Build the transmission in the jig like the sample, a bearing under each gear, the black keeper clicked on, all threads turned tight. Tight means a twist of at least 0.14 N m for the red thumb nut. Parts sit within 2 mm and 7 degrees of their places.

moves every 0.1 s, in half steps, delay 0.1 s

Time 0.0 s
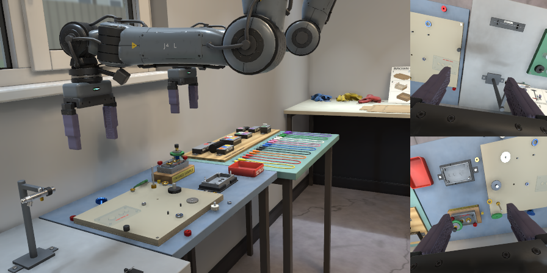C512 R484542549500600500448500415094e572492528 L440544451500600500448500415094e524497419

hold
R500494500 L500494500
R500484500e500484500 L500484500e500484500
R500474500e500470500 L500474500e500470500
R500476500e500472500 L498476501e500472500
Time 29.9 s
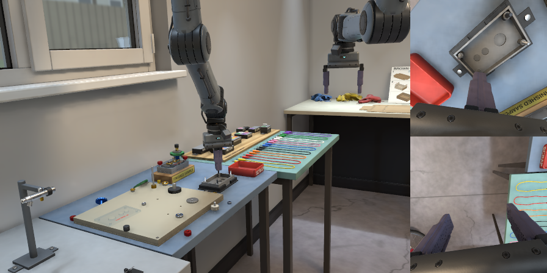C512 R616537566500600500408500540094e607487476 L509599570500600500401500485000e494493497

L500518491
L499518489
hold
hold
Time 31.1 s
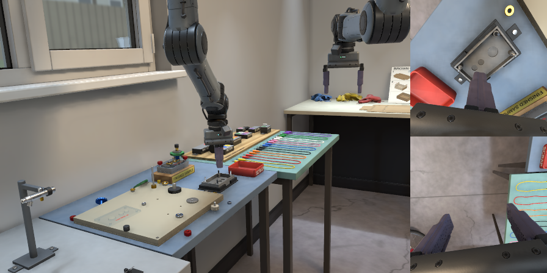C512 R616537566500600500408500540094e607487476 L511595559499600500400499497000e489492482

L507506424500536500500
L507508426500536500500
L508510423500534500500
L507510424500534500500
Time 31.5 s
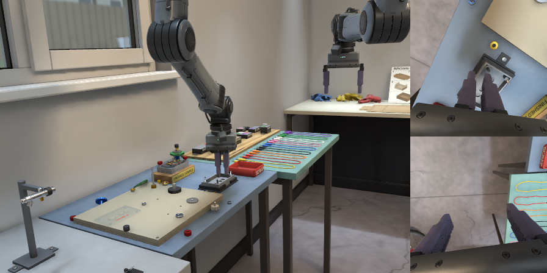C512 R616537566500600500408500540094e607487476 L512596542499600500403499525023e481490472

L507510424499534498500
L507512424499534498500
L507516426500534500500
L506522433500530500500
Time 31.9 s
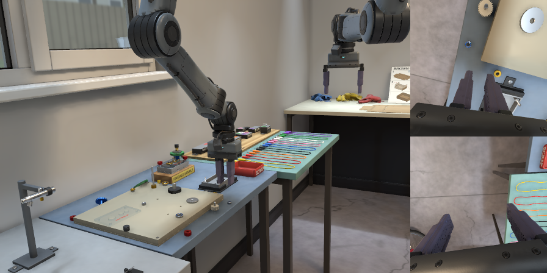C512 R616537566500600500408500540094e607487476 L514599524500600500413500549023e472486467

L504526452500518500500
L503526472500508500500
L502516490
hold
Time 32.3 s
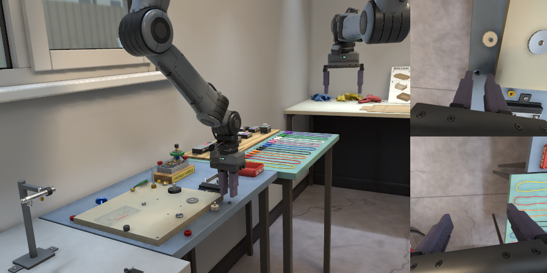C512 R616537566500600500408500540094e607487476 L515604515499600500420499560023e471486467

L500500500
hold
L500502500
L500512500
L500520500
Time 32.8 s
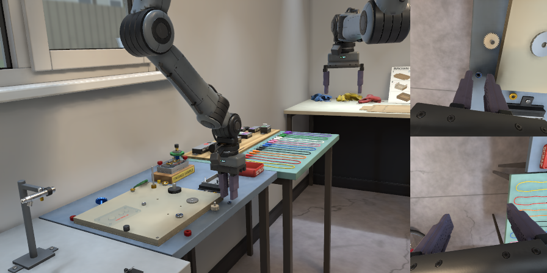C512 R616537566500600500408500540094e607487476 L515605515499600500420499560023e472487467

L500518500
L499512498
L500508500
L501506502
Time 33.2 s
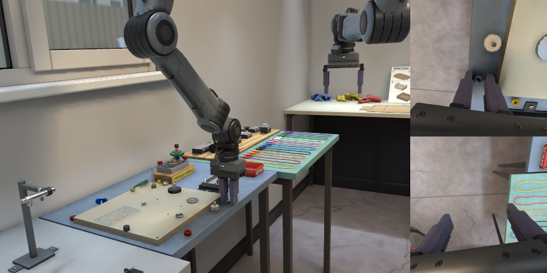C512 R616537566500600500408500540094e607487476 L515608515499600500420499560023e473487469

hold
hold
L499500498500500500477
hold
hold
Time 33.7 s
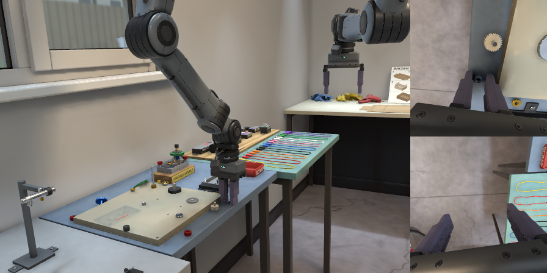C512 R616537566500600500408500540094e607487476 L515609515499600500420499560023e474487469

hold
hold
hold
hold
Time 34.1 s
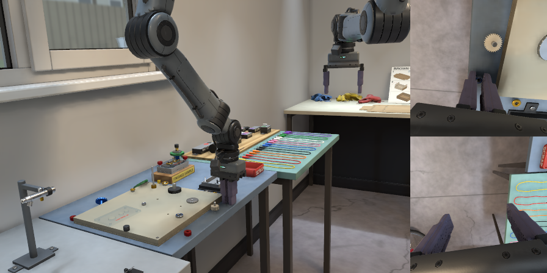C512 R616537566500600500408500540094e607487476 L515609515499600500420499560011e474487469

hold
L500480504
L501462511
L497458528500502500500
L497458550500506500500
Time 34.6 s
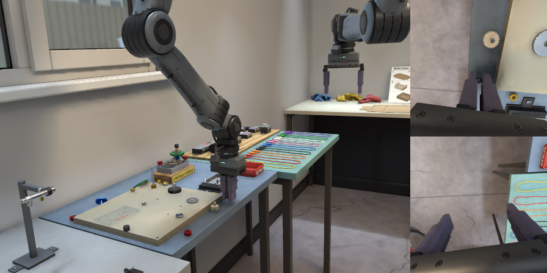C512 R616537566500600500408500540094e607487476 L515603517499600500420499560011e471486467

L498468576500508500500
L497480592500510500500
L496488599500510500500
L494494600500510500500
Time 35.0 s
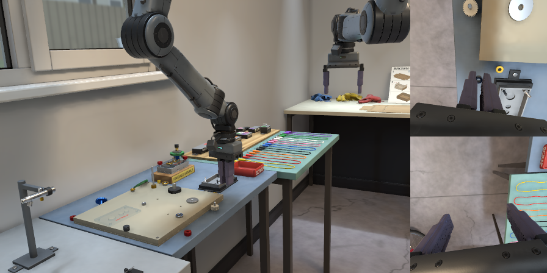C512 R616537566500600500408500540094e607487476 L514597534499600500424499565011e472489476

L496498599500510500500
L496504597500510500500
L497516583500510500500
L497526565500508500500
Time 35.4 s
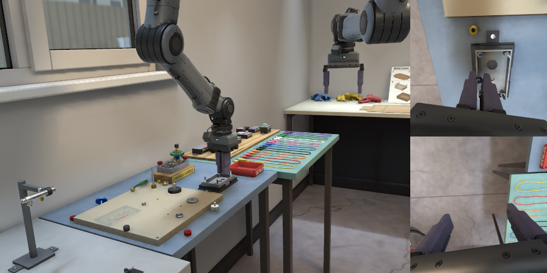C512 R616537566500600500408500540094e607487476 L513598556499600500429499571011e478492492

L496532539
L498530519
L500518504
hold
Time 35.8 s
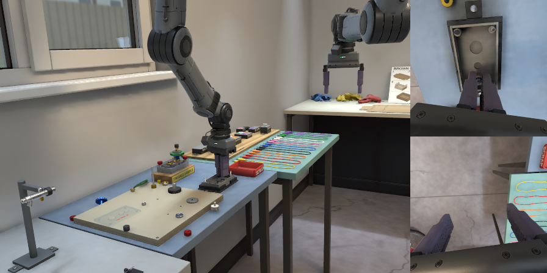C512 R616537566500600500408500540094e607487476 L512604563499600500431499572011e481492501

L499500498
hold
hold
hold
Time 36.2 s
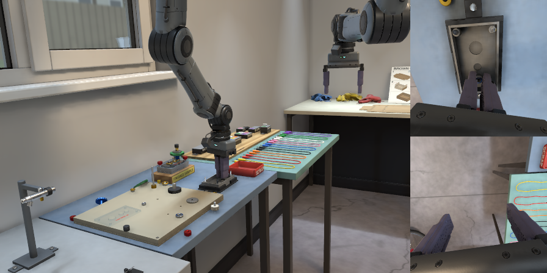C512 R616537566500600500408500540094e607487476 L512604563499600500431499572011e481492501

L500504500
L503508501
L503506501
L500504500
L500504500
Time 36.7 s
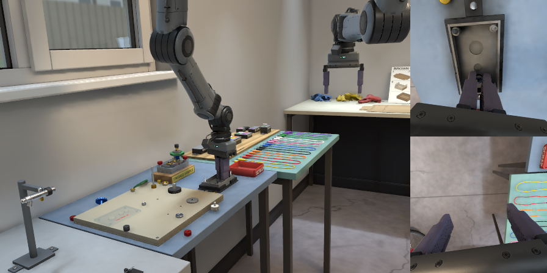C512 R616537566500600500408500540094e607487476 L512605563499600500431499572011e482492502

L500506500
hold
L500502500
hold
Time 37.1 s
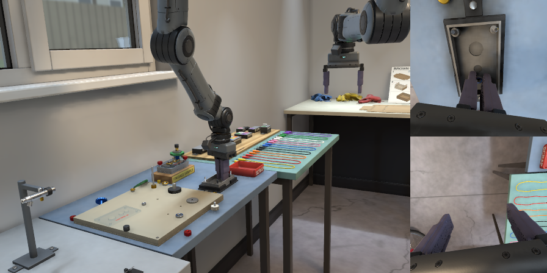C512 R616537566500600500408500540094e607487476 L512606563499600500431499572011e482492502

hold
hold
L500500500500500500510
L500500500500500500505
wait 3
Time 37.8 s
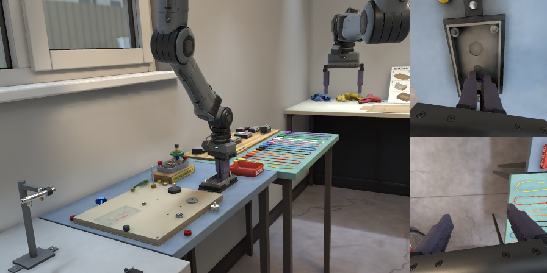C512 R616537566500600500408500540094e607487476 L512606563499600500431499572021e482492502

hold
hold
hold
hold
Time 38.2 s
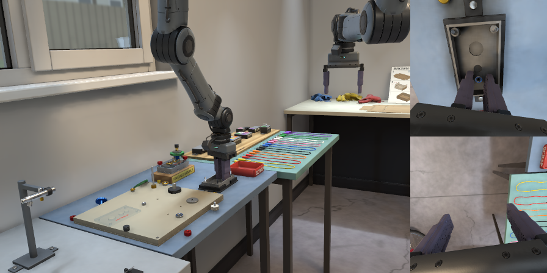C512 R616537566500600500408500540094e607487476 L512606563499600500431499572016e482492502

hold
L500490500
L500472500
L494456496
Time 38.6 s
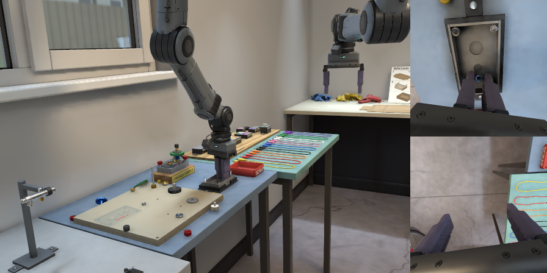C512 R616537566500600500408500540094e607487476 L512603563499600500431499572016e481492500

L485446487500498500500
L471452476500492500506
L458466462498490501500
L443480449498488501500
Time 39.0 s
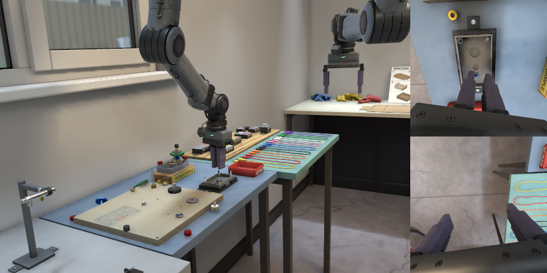C512 R616537566500600500408500540094e607487476 L507593558499600500428499569022e475491488

L432494439500484500500
L425506434500482500500
L425508434500484500500
L425508434500484500500
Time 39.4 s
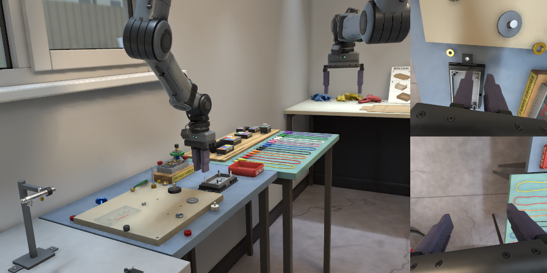C512 R616537566500600500408500540094e607487476 L491593544499600500420499560022e469487473

L425510434500484500500
L425510434500484500500
L423508434500484500500
L423508434500484500500
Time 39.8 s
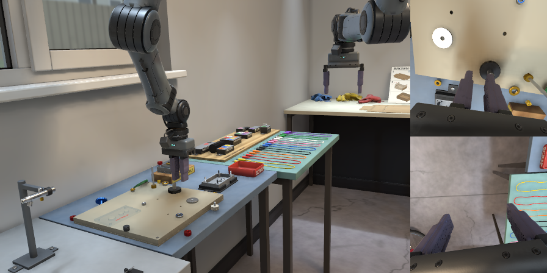C512 R616537566500600500408500540094e607487476 L474595529499600500413500549022e465482461

L425510434500484500500
L428510436500484500500
L432510439500486500500e495484471
L444512451500492500500
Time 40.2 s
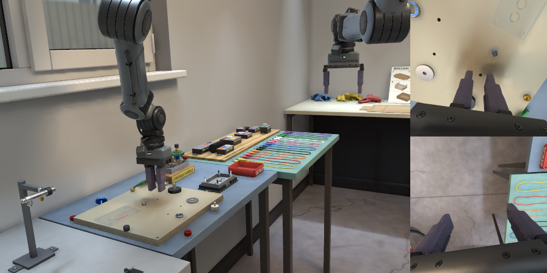C512 R616537566500600500408500540094e607487476 L457597515500600500408500538022e462478454

L462516467500496500500
L479512483
hold
L497500499
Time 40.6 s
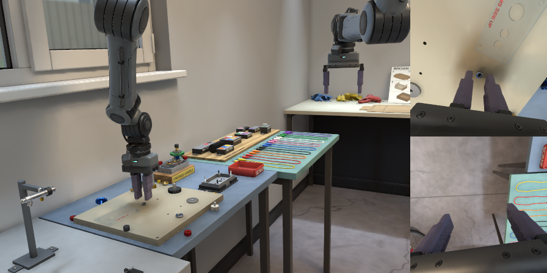C512 R616537566500600500408500540094e607487476 L452600510500600500407500537022e461477453

hold
L500500500
L500506500
L500518500
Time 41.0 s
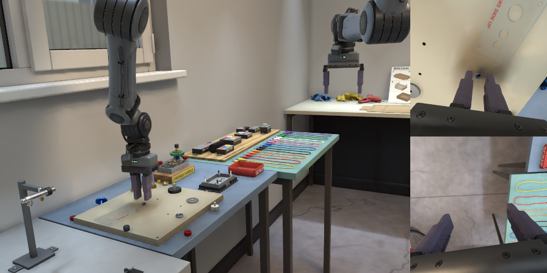C512 R616537566500600500408500540094e607487476 L452600510500600500407500537022e461477453

L501522502
L501516502
L500510500
L500506500
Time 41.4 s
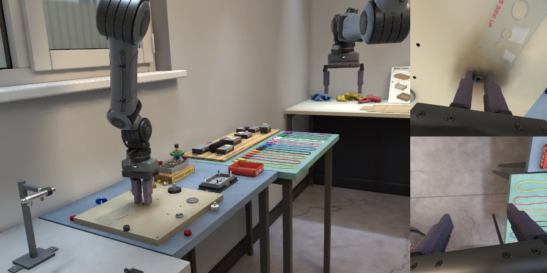C512 R616537566500600500408500540094e607487476 L452604510500600500407500537022e461478456

hold
hold
L500500500500500500477
hold
hold
